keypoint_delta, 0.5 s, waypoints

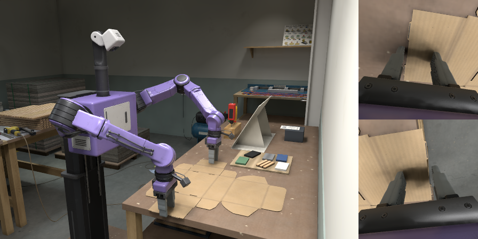R -51 557 959, 4 100 8, -42 9 -91, 50. L 169 557 1432, -4 100 -7, -42 -8 -90, 50. Base. Camera 574, 0 23 97, 100 1 0

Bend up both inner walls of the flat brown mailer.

R505504512501500500501500500 L493504488501501500502501500
